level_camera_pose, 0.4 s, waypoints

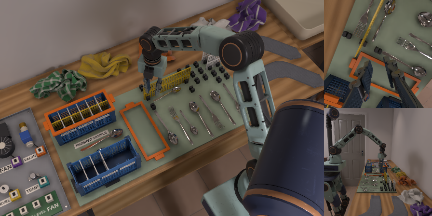R -12 1142 770, 1 100 -4, 95 -2 -32, 28. Base. Camera 2134, 2 86 51, 100 -2 0
R497785443501600496595498468028 B500500500

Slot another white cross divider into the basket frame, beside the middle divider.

R524786469500600497580498440028
